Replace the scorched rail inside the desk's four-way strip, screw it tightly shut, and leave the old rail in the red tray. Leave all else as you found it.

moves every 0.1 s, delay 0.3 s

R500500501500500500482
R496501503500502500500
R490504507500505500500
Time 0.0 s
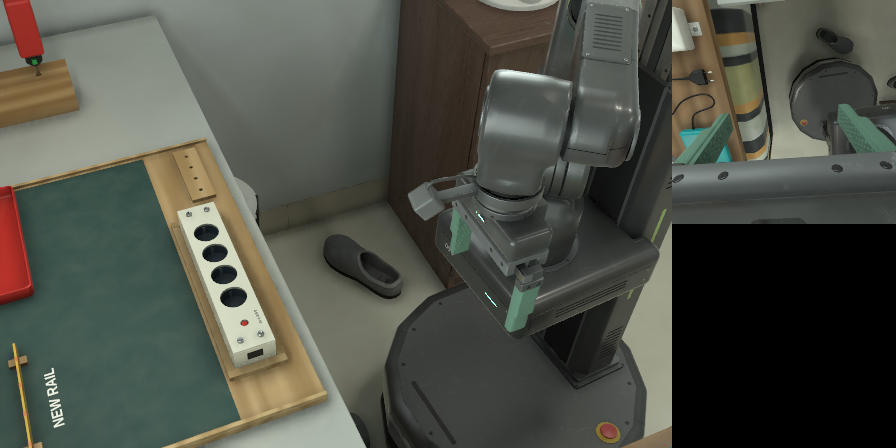C545 R545664394500600500462500592110e584590476

R479508514500510500500
R468513522500517500500
R459517528500522500500
R454519531500524500500
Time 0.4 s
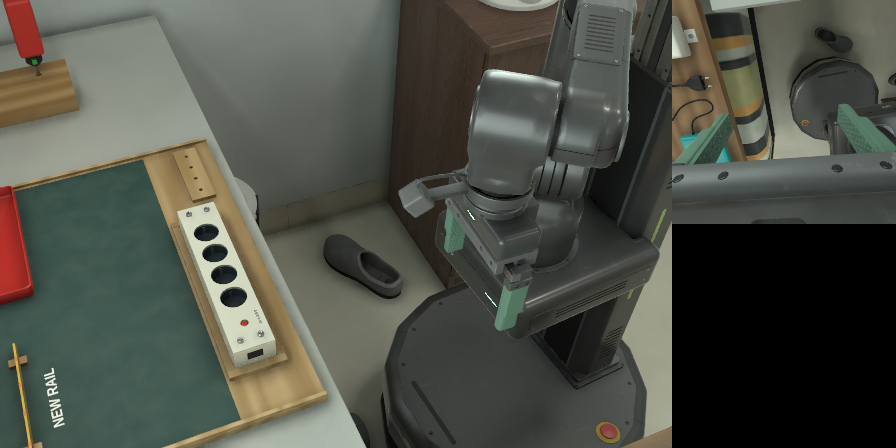C545 R542666396500600500467500594105e584590476

R451520532500524501500
R451520532500525501500
R451520532500525501500
R451520532500525500500
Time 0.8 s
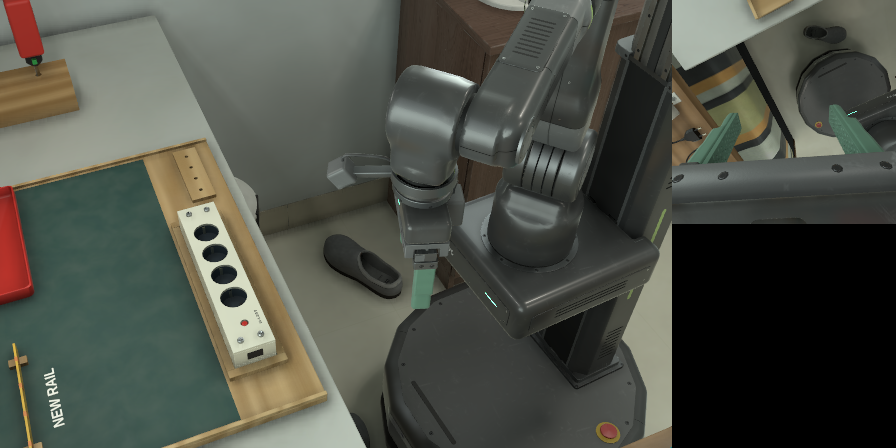C545 R524673408501600500499500600092e581590477

R451521532501526500500
R450520532501526501500
R451520532500525501500
R451520532500525501500
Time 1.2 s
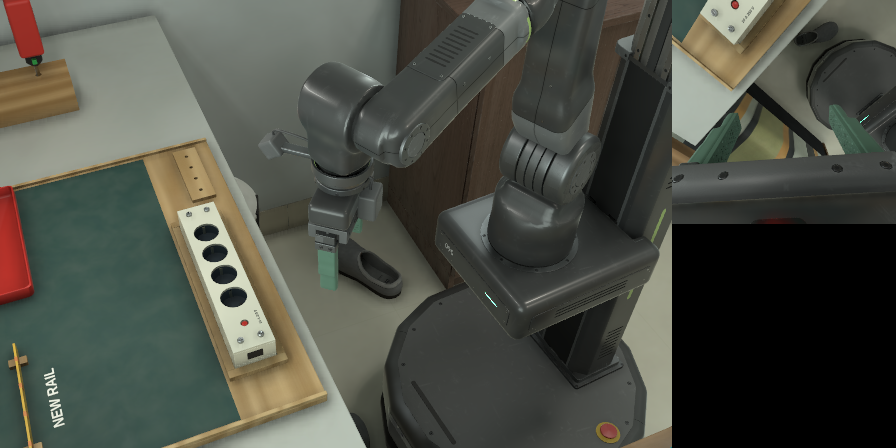C545 R500683424501600500541500591092e571591472

R451520532500525501500
R451520532501525501500
R453519531501524501500
R456518528500523501500
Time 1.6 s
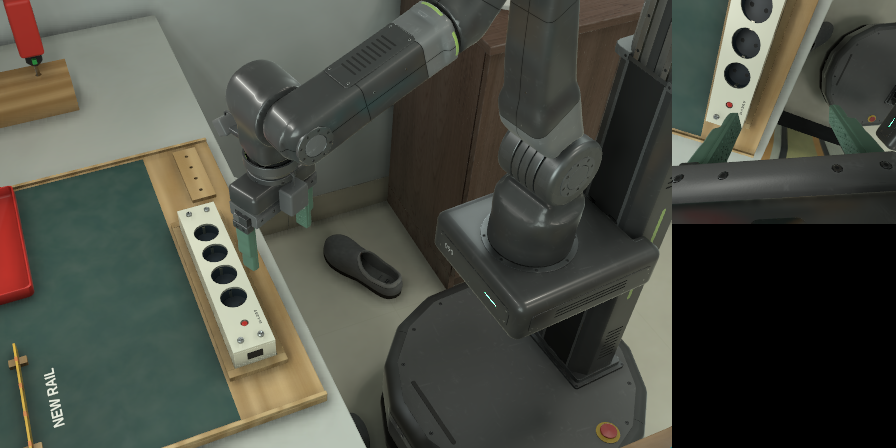C545 R479692438501600499572500570092e557595469

R466514522500518501500
R478509515500512501500
R489504508500506501500
R496501503
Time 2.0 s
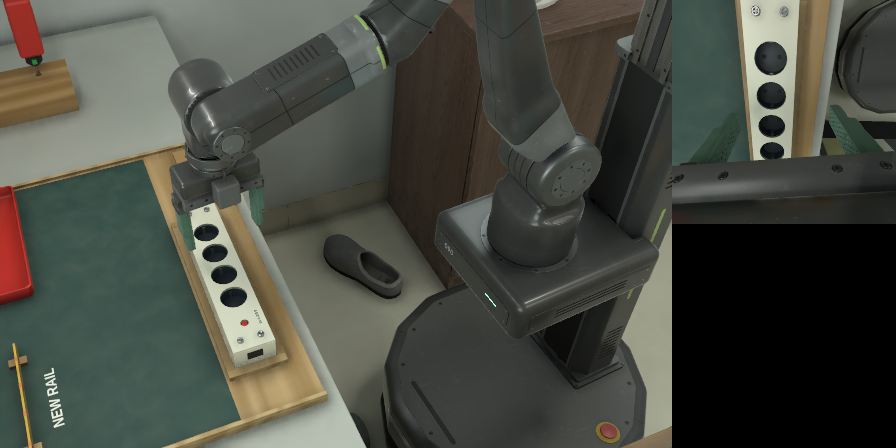C545 R462700449500600500589500545092e545599468

hold
hold
hold
hold
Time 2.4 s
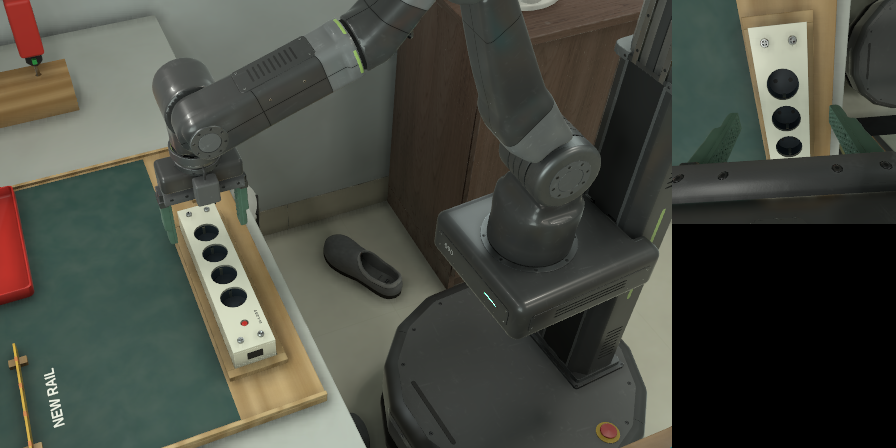C545 R458702452500600500593500538092e540602468

hold
R502498500
hold
R501499500
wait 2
R501507501
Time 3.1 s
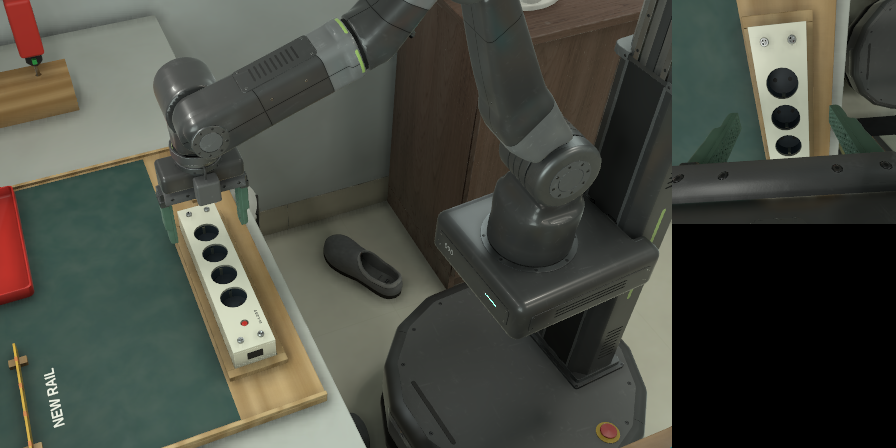C545 R458701452500600500593500538092e540602468

R501516501
R500528501
R500536502
R501532502
R501520501500500500500
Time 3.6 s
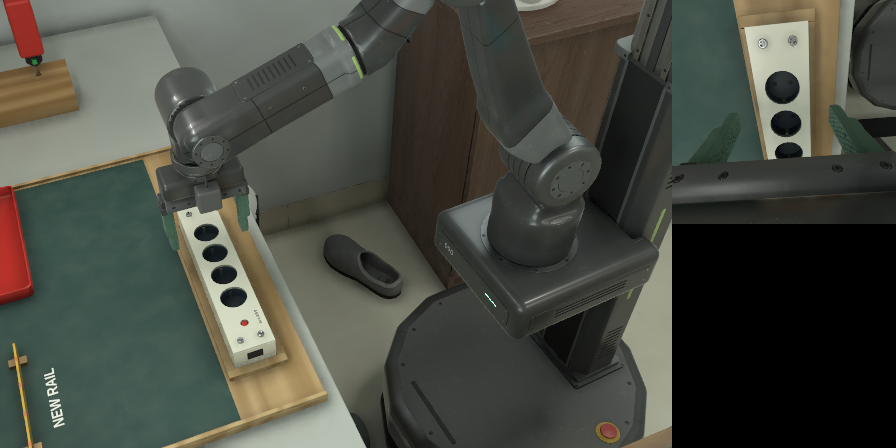C545 R458708452500600500593500538092e537604467

R505509502
R509503504
R516499507
R524498510
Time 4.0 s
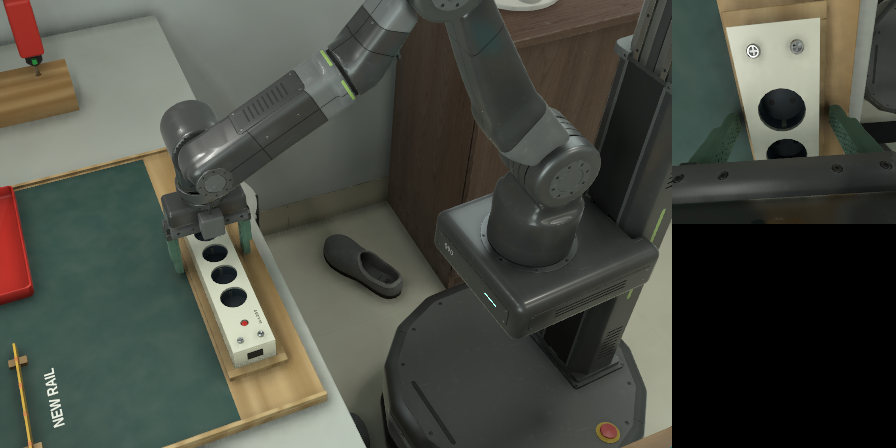C545 R458719453500600500593500538092e533606466

R533498514
R536498515501500498500
R528498512
R519498508
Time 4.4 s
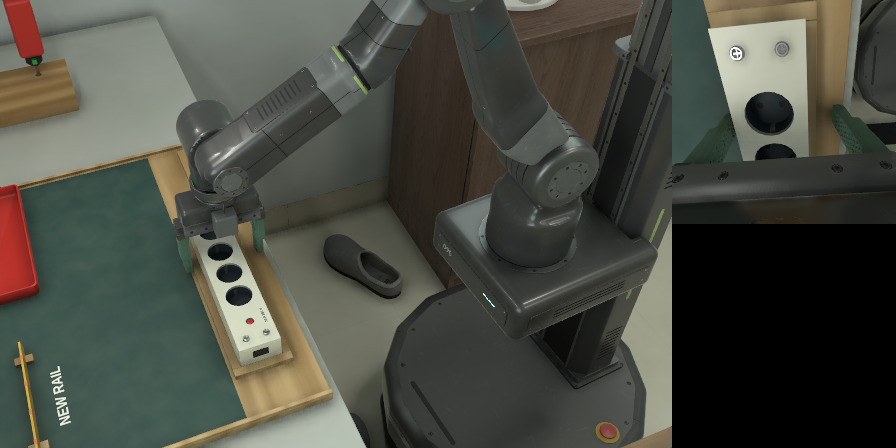C545 R463719455499600499593502538098e536604467

hold
R508498503501500499505
R504498502
R501498500
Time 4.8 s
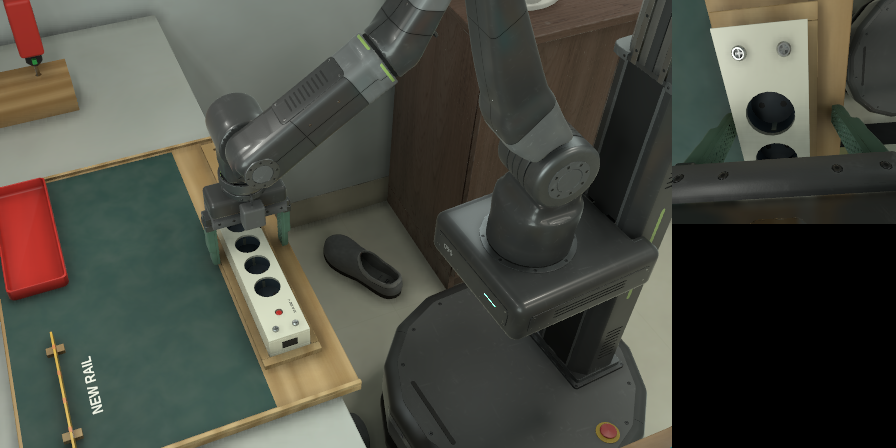C545 R471719458499600499593501538097e542600470

R498498499
R497498498
R497498499500500500510
hold
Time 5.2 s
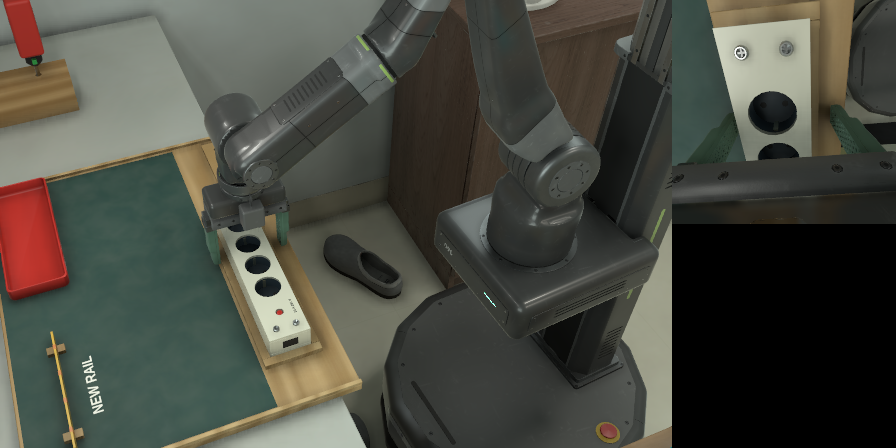C545 R471719458500600500593500538094e542601470

R500500500500500500490
hold
hold
hold
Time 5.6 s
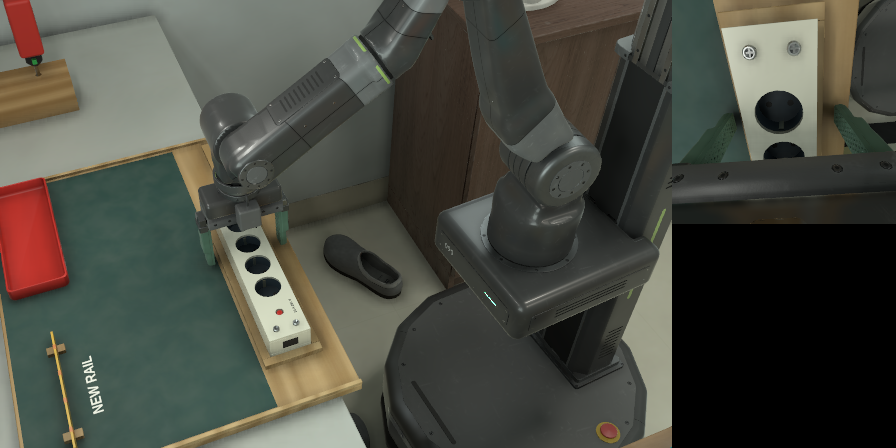C545 R470719458500600500593500538102e541601469

hold
hold
R501490500
R501478500
R500463501
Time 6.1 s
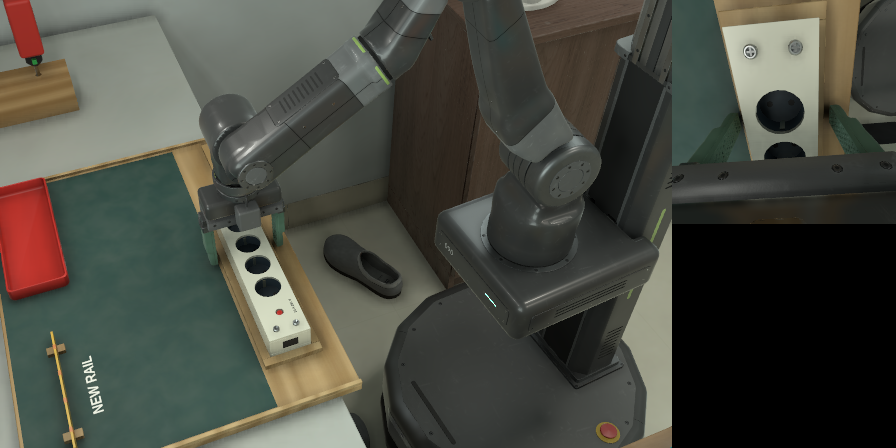C545 R470719458500600500593500538092e541601469

R497454505501498500508
R489460517504493502500
R479476530507488503500
R468491543509483505500
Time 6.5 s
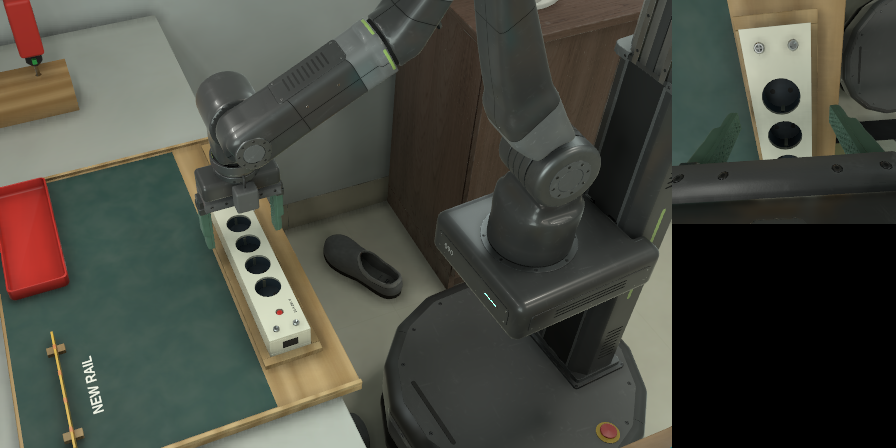C545 R469704458500600501592500539092e547598472

R461500553511479508500
R458503557511477509500
R457503556511476510500
R456503556510476512500
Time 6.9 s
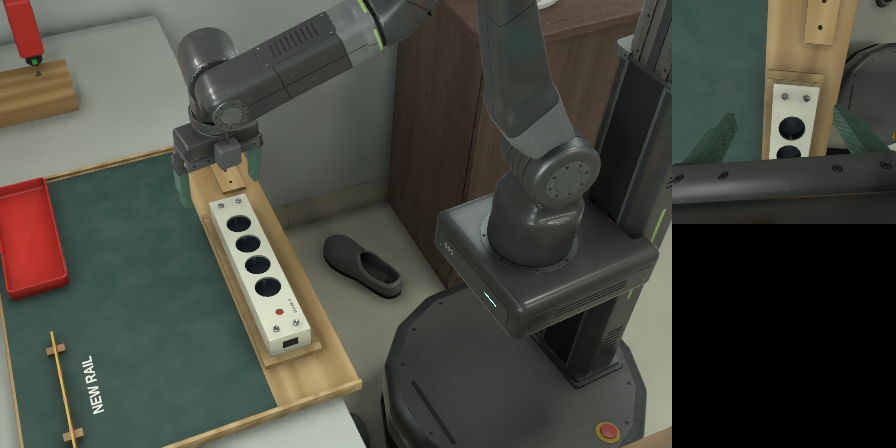C545 R459698473493599510583500556100e546598474

R456503555509477513500
R456503555508477513500
R456502554507476514500
R456502553505476515500
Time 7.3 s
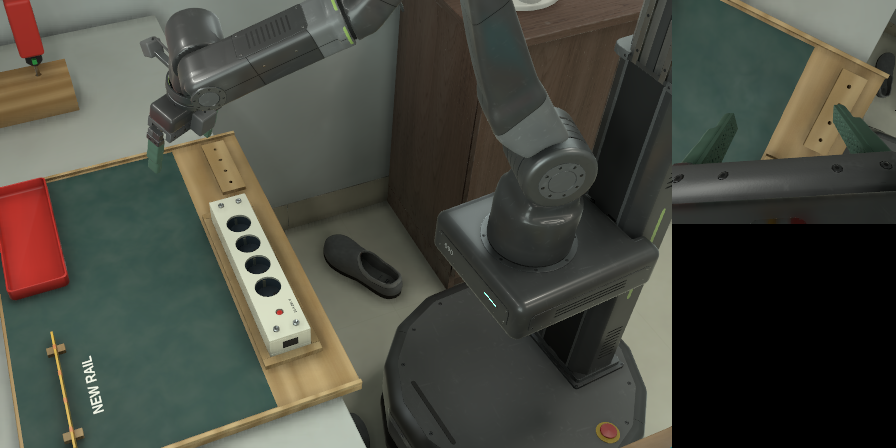C545 R438700501470593519554500584100e536602482

R457502552504477515500
R457501551503477515500
R458500550502478515500
R459501549500478515500
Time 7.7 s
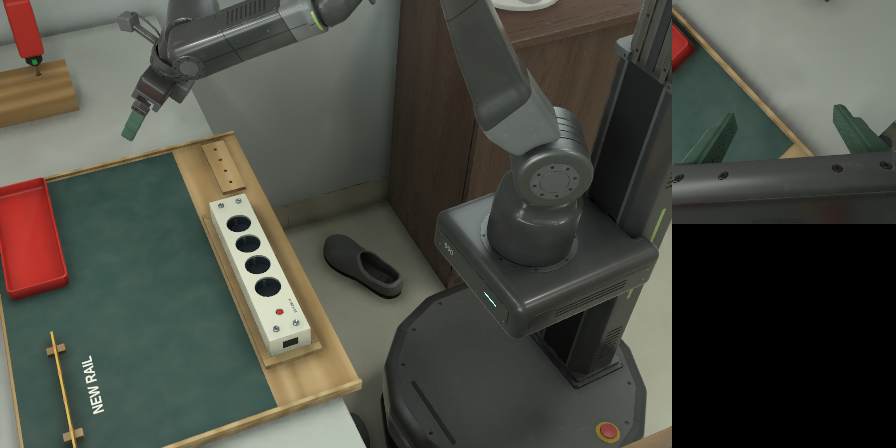C545 R419702524446584511521501598100e527607494

R460501548499478515500
R461500546498478514500
R464499543497479514500
R473499533497483511500
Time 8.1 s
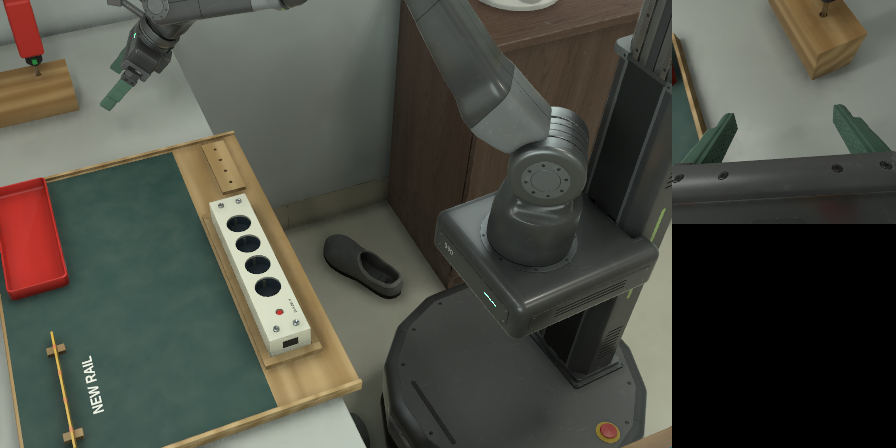C545 R401703546430570491488500599100e516619511

R483499522498489507500
R491498510498494504500
R498499503499498502500
hold
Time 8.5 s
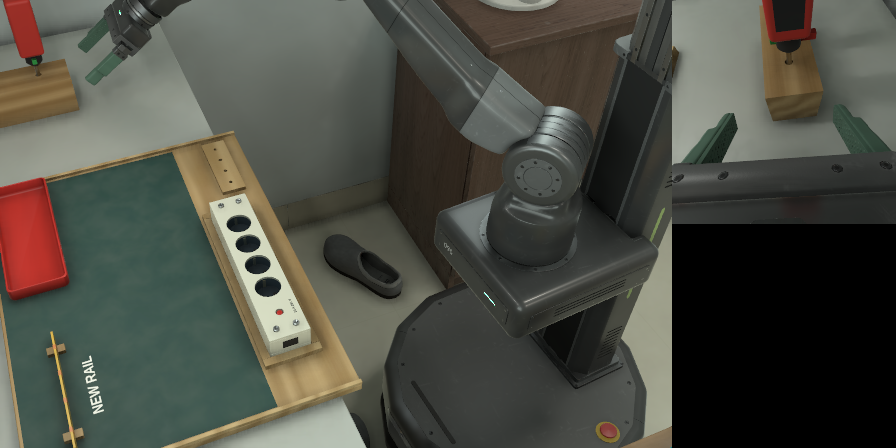C545 R389703561425559471464500593100e507636528

R501499499
hold
R495503497501500498500
R488508495502500495500
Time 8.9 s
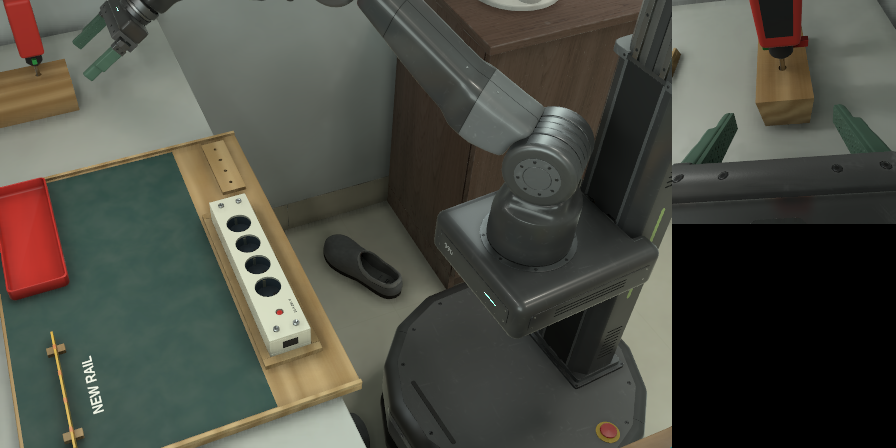C545 R388703562424557469462500593100e506638529

R479516491502500494500
R474521489502501496500
R477520489501500498500
R483514492
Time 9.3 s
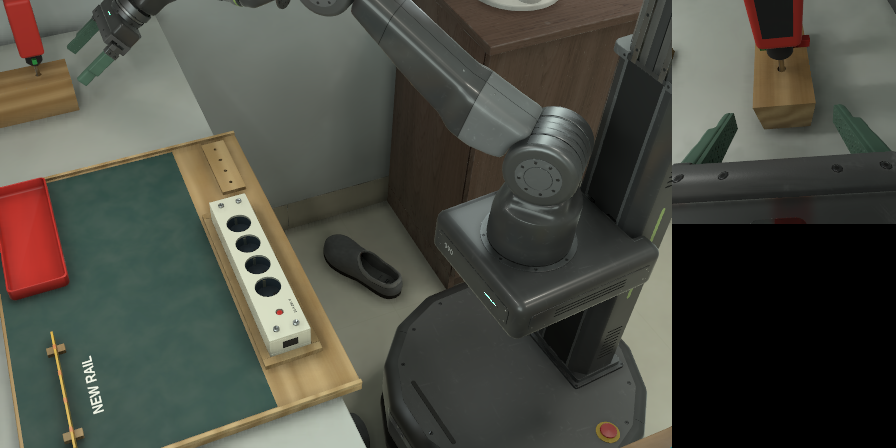C545 R382706560428563470462500592100e501645528

R491507496
hold
hold
R502498500500500500460
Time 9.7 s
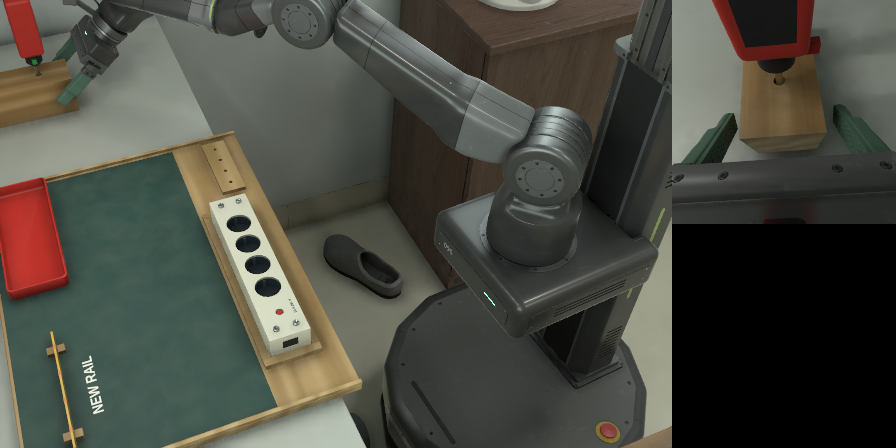C545 R374714556429564471462501592100e495656527

R501499500
hold
R501499499
hold
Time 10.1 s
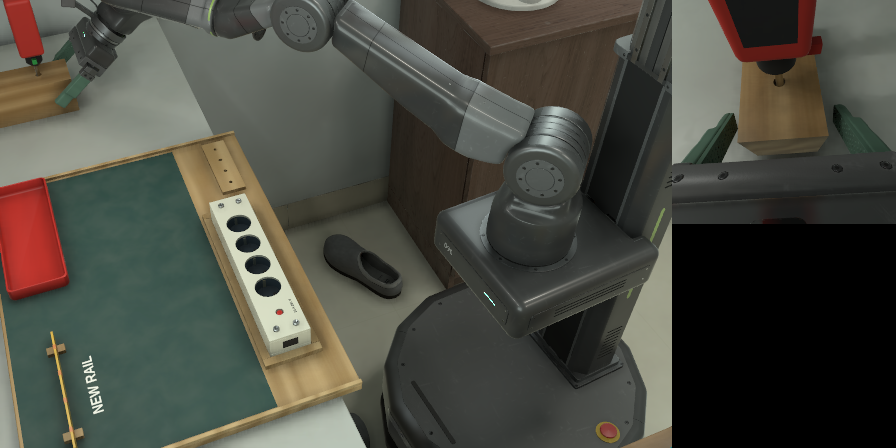C545 R374714556429564471462500592096e495656527

hold
hold
hold
hold
hold
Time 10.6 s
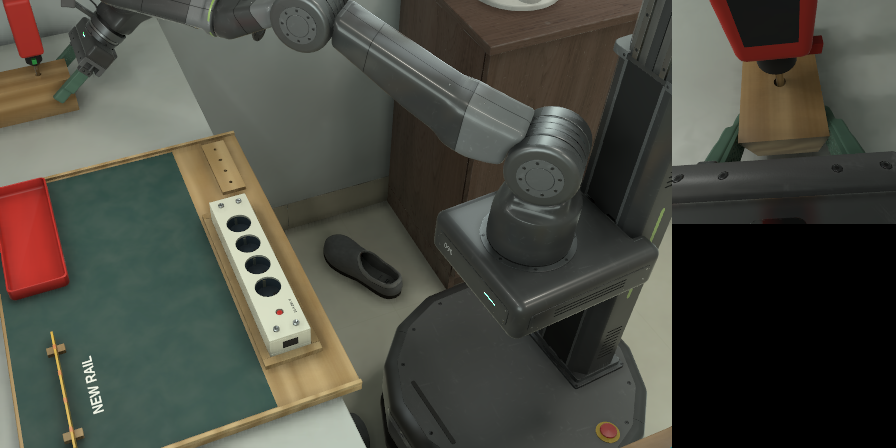C545 R374714556429564471462501592070e495656527

R502498499
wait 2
R506498498
R512498496
R521498493500500500500
R530498491
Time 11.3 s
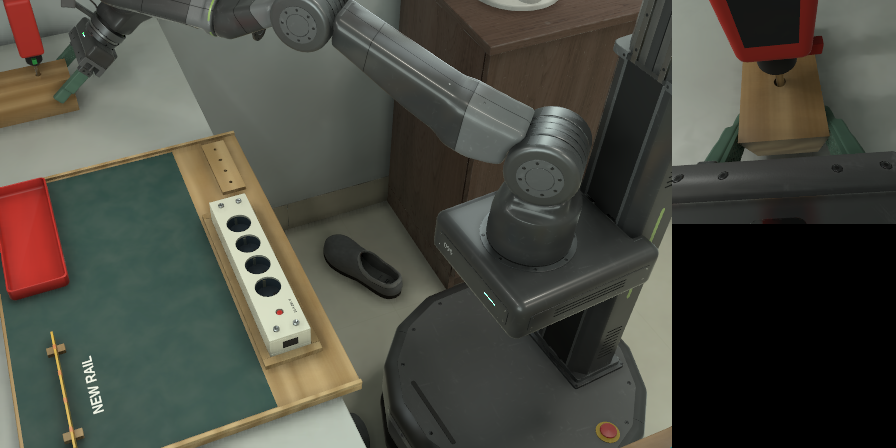C545 R374714556429564471462500593070e495655526

R539497488
R545497487
R547497486
R546497486
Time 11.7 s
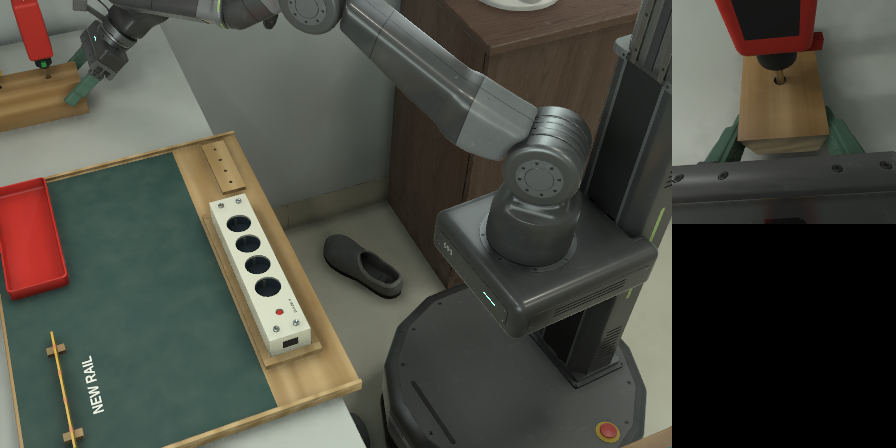C545 R381714554429564472463500593070e500645525

R546497486
R547497486
R546497486
R545497486
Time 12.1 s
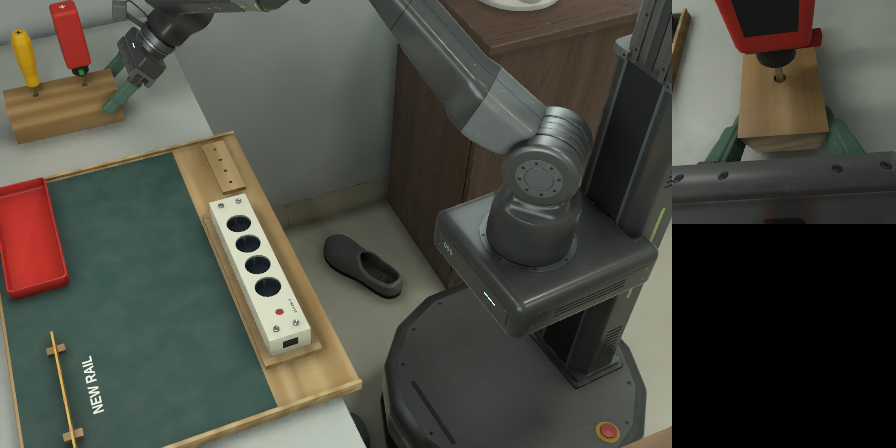C545 R402714547429564472463500593070e514624521

R539497488
R533498490
R523498493
R515498495
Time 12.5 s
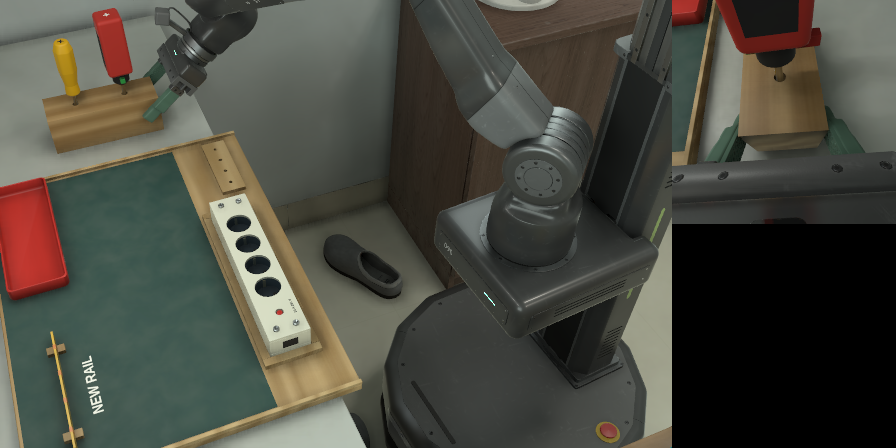C545 R419714542429564472463500593070e523616519

R508498497
hold
hold
hold
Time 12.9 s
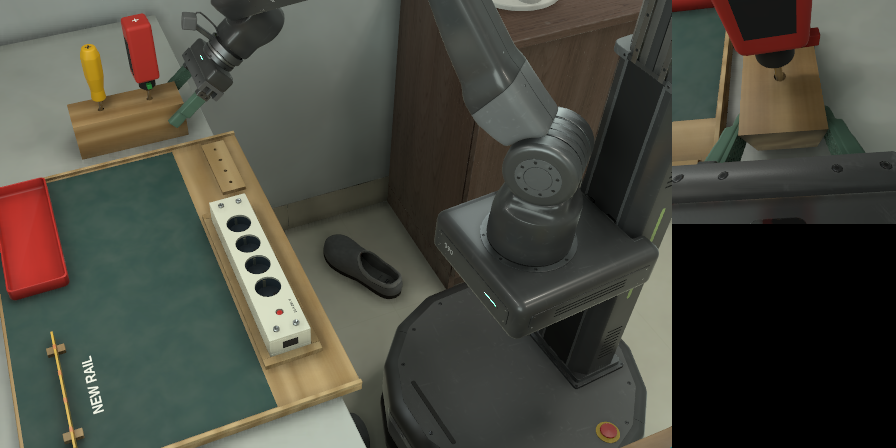C545 R429714538429565472463500593070e529611517

R501498500500499500516
hold
hold
R501499500500500500500
R504497501
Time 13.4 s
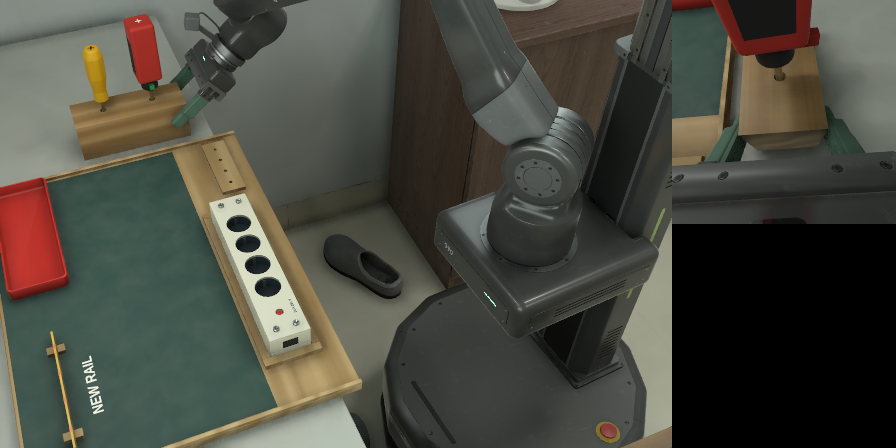C545 R430714538429564471463500593071e529611517

R510493503
R521484508
R533474513500500499500
R534462513503499493500
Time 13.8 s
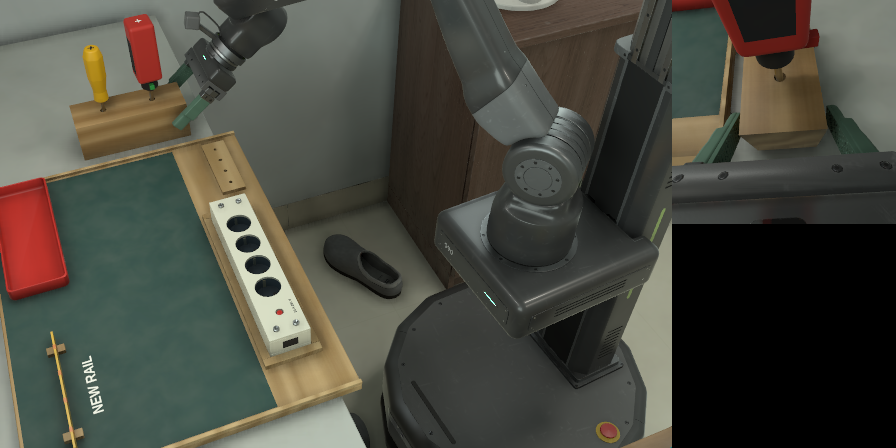C545 R431713539429564471462500593086e530610517

R525453509507499484500
R514446505510500477500
R509442503512500472500
R506439503513500470500
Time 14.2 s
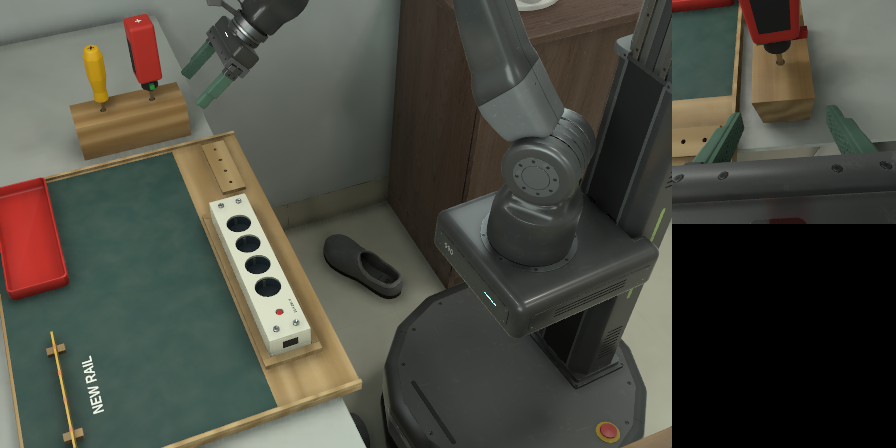C545 R443700544434570473462500592086e543601512

R503439502514501470500
R493449497512501473494
R477464489509500479500
R463481483507500485500
